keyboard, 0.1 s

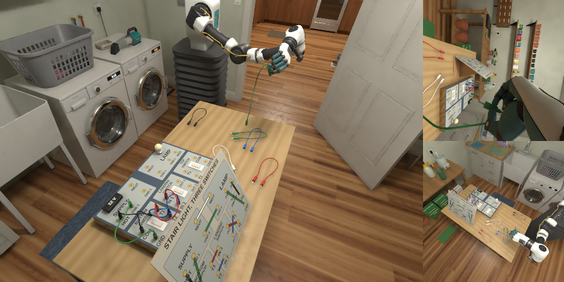R 261 457 959, -79 58 -20, 15 -14 -98, 1, tips 19 35 106, 19 56 108, 6 46 63, -10 43 56, -22 42 50. Base. Camera 830, 2 67 74, 100 -3 0

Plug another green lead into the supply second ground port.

> x1
